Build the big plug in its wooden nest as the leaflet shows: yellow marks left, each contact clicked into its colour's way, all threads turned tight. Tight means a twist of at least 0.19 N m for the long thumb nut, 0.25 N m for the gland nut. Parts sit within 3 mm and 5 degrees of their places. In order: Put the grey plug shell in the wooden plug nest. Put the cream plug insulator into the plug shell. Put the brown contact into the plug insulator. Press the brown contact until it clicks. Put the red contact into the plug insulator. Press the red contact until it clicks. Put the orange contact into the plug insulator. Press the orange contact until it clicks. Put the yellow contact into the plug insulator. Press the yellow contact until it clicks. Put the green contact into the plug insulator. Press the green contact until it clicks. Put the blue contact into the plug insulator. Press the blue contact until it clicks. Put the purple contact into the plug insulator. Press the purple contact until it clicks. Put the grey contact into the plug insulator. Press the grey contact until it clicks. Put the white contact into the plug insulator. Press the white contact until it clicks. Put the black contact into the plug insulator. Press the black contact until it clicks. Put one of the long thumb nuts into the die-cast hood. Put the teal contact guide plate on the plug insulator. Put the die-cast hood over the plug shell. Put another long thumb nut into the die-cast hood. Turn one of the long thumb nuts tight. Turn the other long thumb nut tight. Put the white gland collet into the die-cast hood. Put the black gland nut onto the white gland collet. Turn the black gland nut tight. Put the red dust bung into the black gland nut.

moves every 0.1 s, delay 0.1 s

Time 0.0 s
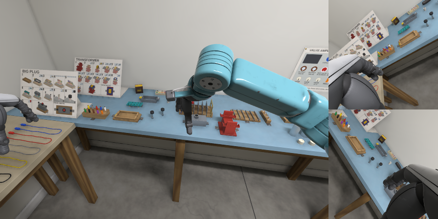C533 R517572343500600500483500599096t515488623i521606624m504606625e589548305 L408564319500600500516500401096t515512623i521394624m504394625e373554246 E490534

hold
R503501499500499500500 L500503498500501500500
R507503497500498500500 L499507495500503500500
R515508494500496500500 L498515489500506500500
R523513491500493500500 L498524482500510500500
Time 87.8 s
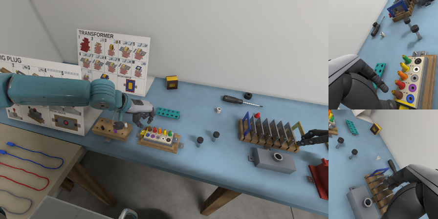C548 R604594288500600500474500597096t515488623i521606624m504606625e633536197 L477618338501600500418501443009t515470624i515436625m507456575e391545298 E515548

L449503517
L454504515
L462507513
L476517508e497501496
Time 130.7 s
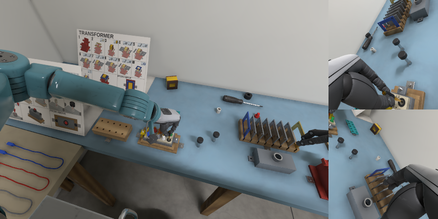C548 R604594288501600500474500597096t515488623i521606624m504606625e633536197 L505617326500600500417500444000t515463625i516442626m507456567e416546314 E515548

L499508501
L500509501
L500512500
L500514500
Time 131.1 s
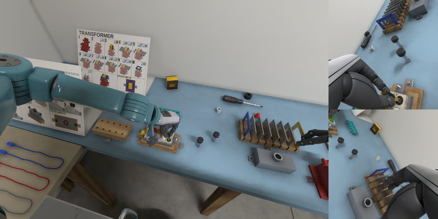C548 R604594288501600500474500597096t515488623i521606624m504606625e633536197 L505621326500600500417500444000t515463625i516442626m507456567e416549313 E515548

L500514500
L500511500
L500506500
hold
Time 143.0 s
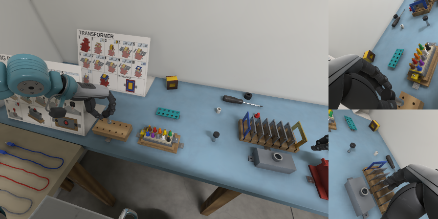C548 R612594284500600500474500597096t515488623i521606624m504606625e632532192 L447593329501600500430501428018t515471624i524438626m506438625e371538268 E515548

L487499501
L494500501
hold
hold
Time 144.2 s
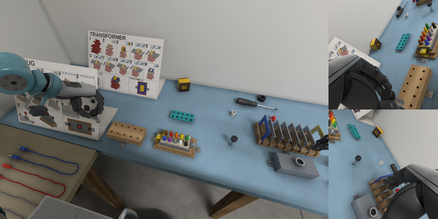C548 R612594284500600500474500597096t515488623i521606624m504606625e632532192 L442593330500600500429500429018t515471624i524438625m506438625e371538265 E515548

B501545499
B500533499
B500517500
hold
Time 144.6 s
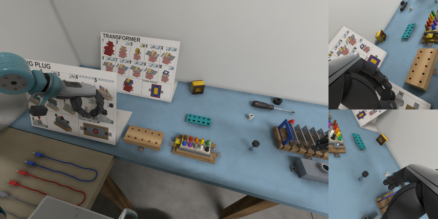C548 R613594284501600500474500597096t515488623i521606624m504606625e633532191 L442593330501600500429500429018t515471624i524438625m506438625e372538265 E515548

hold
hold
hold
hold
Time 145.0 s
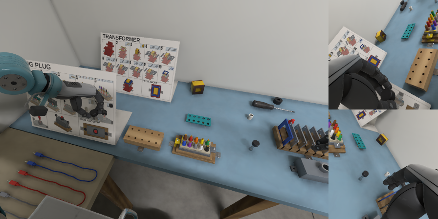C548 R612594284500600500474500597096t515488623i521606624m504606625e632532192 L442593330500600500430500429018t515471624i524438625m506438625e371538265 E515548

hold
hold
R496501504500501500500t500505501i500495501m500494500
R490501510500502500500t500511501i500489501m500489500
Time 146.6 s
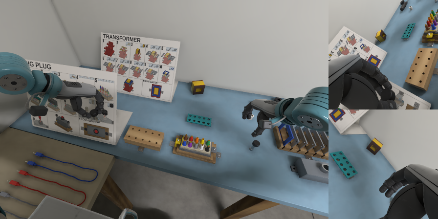C548 R571603327500600500503500600059t515510625i521583626m504584625e620563249 L442593330500600500430500429018t515471624i524438625m506438625e370538265 E515548

R464507538501507500500
R464508537501507500500
R464508537500507500500e459502537
R464508537500507500500
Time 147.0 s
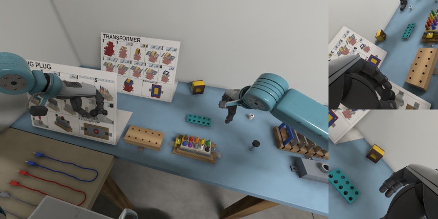C548 R555607344500600499514501599059t515510625i521583626m504584625e603566267 L442593330500600500430500429018t515471624i524438625m506438625e370538265 E515548

R467513534501507500500
R472520528501507500500
R482528519501505500500
R490534511501503500500
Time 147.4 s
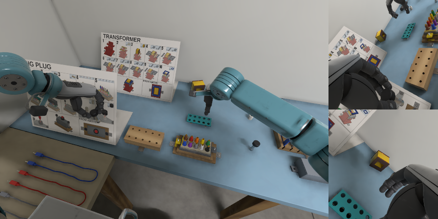C548 R543614356500600500523500597059t515510625i521583626m504584625e586568276 L442593330500600500430500429018t515471624i524438625m506438625e371538265 E515548

R496537505501502500500
R499535501
R501527500500501500500
R500517499e497504499
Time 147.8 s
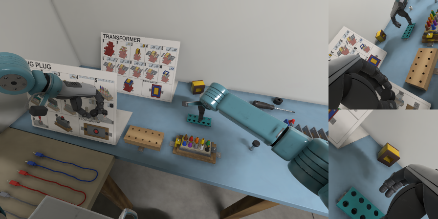C548 R542628357500600500525500597059t515510625i521583626m504584625e580574275 L442593330500600500430500429018t515471624i524438625m506438625e370538265 E515548

R500508499
R501503500
hold
hold
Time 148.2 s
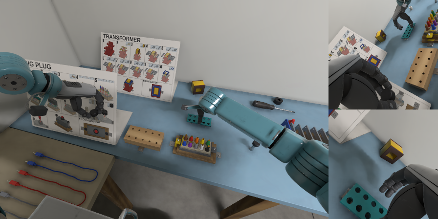C548 R542631357500600500526500597059t515510625i521583626m504584625e580574275 L442593330500600500430500429018t515471624i524438625m506438625e370538265 E515548

R500503500
R500506500
R499511499
R499515499 Lt502490498i499507498
R500513499
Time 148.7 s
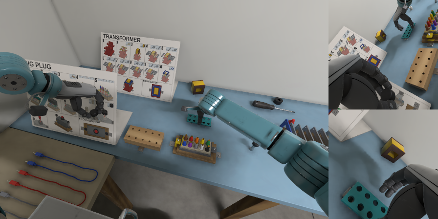C548 R542634357500600500526500597059t515510625i521583626m504584625e579576274 L442593330500600500430500429018t515471624i524438625m506438625e370538265 E515548

R500509500501501500500
hold
R500502500500500500500
hold
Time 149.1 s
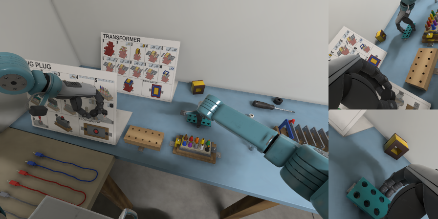C548 R542637357500600500527500596059t515510625i521583626m504584625e578577274 L442593330500600500430500429018t515471624i524438625m506439625e370538265 E515548

hold
Rt500503500i500498500m500497500
Rt500505500i500495500m500495500
Rm500495500
Rt500504500i500495500m500495500
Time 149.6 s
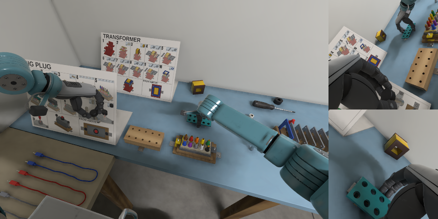C548 R542637357500600500526500596053t515513625i521580626m504581625e578577274 L442593330500600500430500429018t515471624i524438625m506439625e370538265 E515548

Rt500504500i500495500m500495500
Rt500504500i500494500m500495500
Rt500499500i500494500m500495500
Rt500502500i500498500m500499500
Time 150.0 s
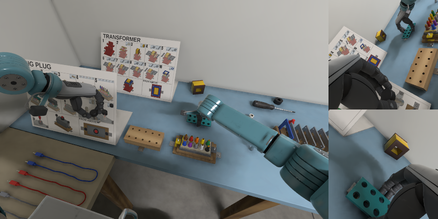C548 R542637357500600500526500596045t515515625i521575626m504576626e578577274 L442593330500600500430500429018t515471624i524438625m506439625e370538265 E515548

Rt500507499i500497499
Rt501513498i500496499m500499499
R500499500i500494499m500498499
R500495500t501512499i500492499m500495499
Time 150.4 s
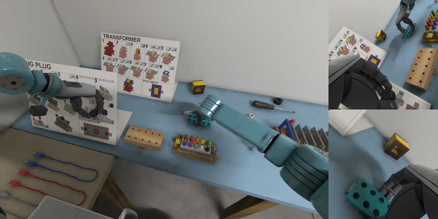C548 R542637357500600500526500596044t515517624i521575626m504576625e578577274 L442593330500600500430500429018t515471624i524438625m506439625e370538265 E515548

R500488500
R500478500 Lt500489497
R500468500
R500458500e511483506
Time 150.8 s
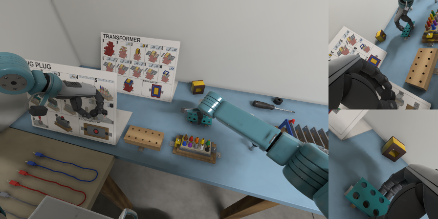C548 R542631357500600500526500597044t515516625i521574626m504575625e581574275 L442593330500600500430500429018t515471624i524438625m506439625e370538265 E515548

R499454497e512480506
R496457486
R493465473
R490480462
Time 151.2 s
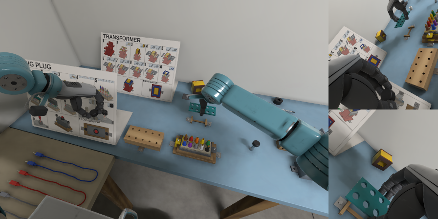C548 R541612353500600501526499597043t515516625i521574626m504575625e587568275 L442593330500600500430500429018t515471624i524438625m506439625e370538265 E515548

R488493455
R487500452e512509489
R487502453e509509490
R489508459e505511490
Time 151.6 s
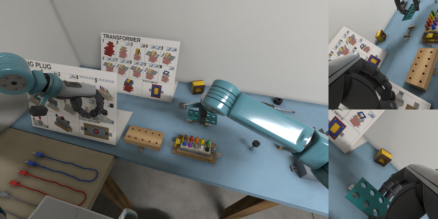C548 R536609334500600501526499597043t515516625i521574626m504575625e592572271 L442593330500600500429500429018t515471624i524438625m506439625e370538265 E515548

R491514468e502513491
R494520479e501513491
R497523488e500512492
R498520494e500509494
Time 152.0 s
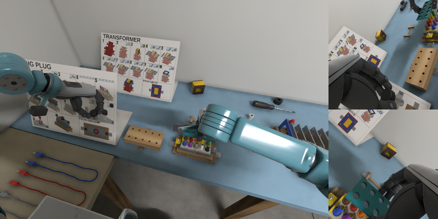C548 R533615322500600500526499597043t515516625i521574626m504575625e593577267 L442593330500600500429500429018t515471624i524438625m506439625e370538265 E515548

R499515498e499506496
R500507500
R500502500
hold
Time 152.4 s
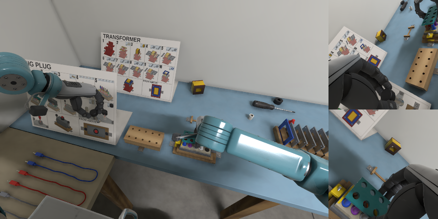C548 R532620321500600500526500597043t515516625i521574626m504575625e593579266 L442593330500600500430500429018t515471624i524438625m506439625e370538265 E515548

hold
R500503501500501501500
R499506501
R499508500
R499509500
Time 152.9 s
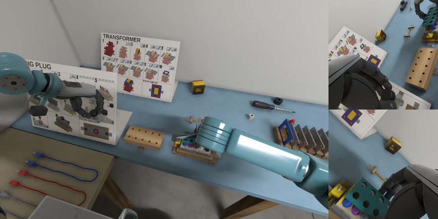C548 R532622321499600500527500596043t515516625i521574626m504575625e592580265 L442593330500600500430500429018t515471624i524438625m506439625e370538265 E515548

R500510500
R501510500
R501510500 Lt502489497
R500510500
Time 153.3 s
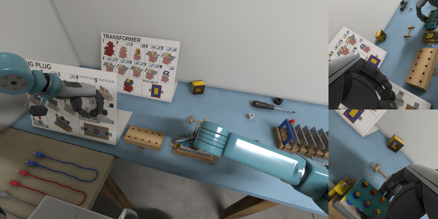C548 R532626321499600500527500596043t515516625i521574626m504575625e592582264 L442593330500600500430500429018t515471624i524438625m506439625e370538265 E515548

hold
hold
hold
Rt500506499i500496499m500498499
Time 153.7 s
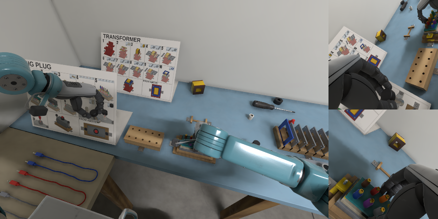C548 R532628321499600500527500596045t515515625i521575626m504575625e592582263 L442593330500600500430500429018t515471624i524438625m506439625e370538265 E515548

Rt500499500i500499500m500499500
Ri500501500m500501500
Rt500499500i500502500m500502500
Rt500499500i500503500m500503500
Rt500498500i500503500m500503500
Rt500492500i500509500m500508500
Rt500488500i500513500m500513500
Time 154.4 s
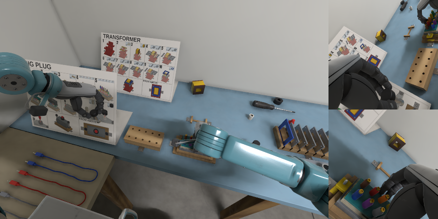C548 R532628321499600500527500596050t515513625i521578626m504578625e592582263 L442593330500600500430500429018t515471624i524438625m506439625e370538265 E515548

Rt500490500
hold
Rt500499500
hold
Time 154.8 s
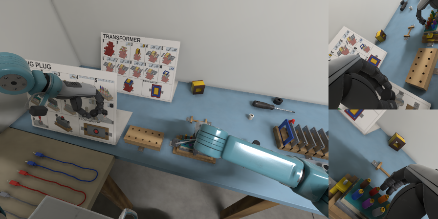C548 R532628321499600500527500596073t515503625i522590626m504591625e592582263 L442593330500600500430500429018t515471624i524438625m506439625e370538265 E515548

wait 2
R500497500
R500492500
R500481500
R500468500e502486510
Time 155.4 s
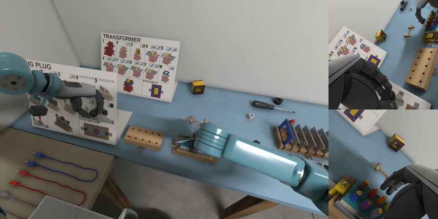C548 R532624321499600500527500596073t515503625i522590626m504591625e592581264 L442593330500600500430500429018t515471624i524438625m506439625e370538265 E515548

R507462498501500500500
R520464495502500499500
R534475492
R545488489502499499500
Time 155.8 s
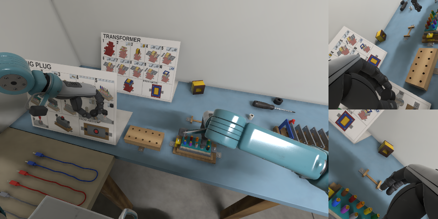C548 R540610319500600502527498596073t515503625i522590626m504591625e600575264 L442593330500600500429500429018t515471624i524438625m506439625e371538265 E515548

R552497488502499499500e544489466 Lm500504499
R553500487502500499500e543486462
R553501488502500499500e539485458
R552501488503499499500e536483454
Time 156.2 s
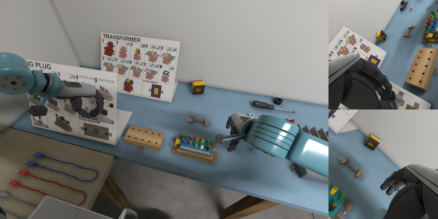C548 R563609314501600506526494596073t515503625i522590626m504591625e618569248 L442593330500600500429500429018t515471624i524438625m506438625e370538265 E515548

R552500487503499499500
R552500487
R553500488502500500500
R553500488503499499500
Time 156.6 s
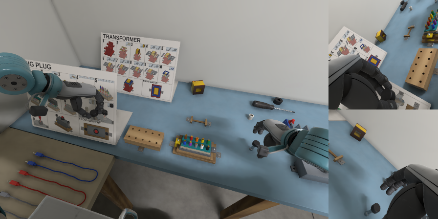C548 R585609309502600510525490596073t515503625i522590626m504591625e630560227 L442593330500600500430500429018t515471624i524438625m506438625e370538265 E515548

R553500487503499499500
R552501487502499499500
R553500488502500499500
R552500488503500499500
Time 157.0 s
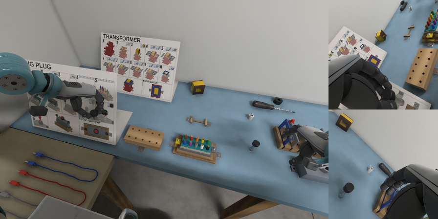C548 R608609304503599513524486596073t515503625i522590626m504591625e634549210 L442593330500600500430500429018t515471624i524438625m506438625e370538265 E515548

R552500487503499499500
R552500487503499499500
R550504488
R546511489502500500500
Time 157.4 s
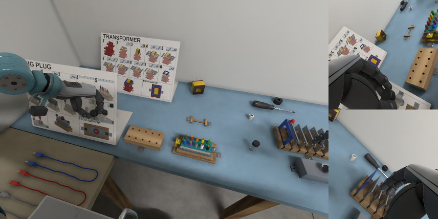C548 R630610298504598517522482596073t515503625i522590626m504591625e634540200 L442593330500600500430500429018t515471624i524438625m506438625e370538265 E515548

R535520492503500499500
R521529495
R509529498
R503522500
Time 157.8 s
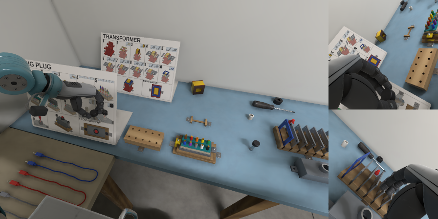C548 R641620296505598520522479595073t515503625i522590626m504591625e634543200 L442593330500600500430500429018t515471624i524438625m506438625e370538265 E515548

R500512500500500500500
R500505500
hold
hold
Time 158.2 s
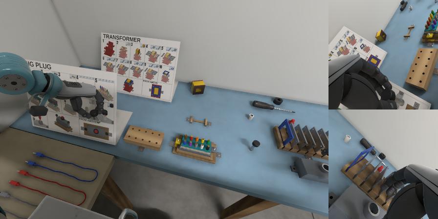C548 R641624296505598520522479595073t515503625i522590626m504591625e634544201 L442593330500600500430500429018t515471624i524438625m506438625e370538265 E515548

hold
R500505500500499500500
R499511500
R499519500
R500523500
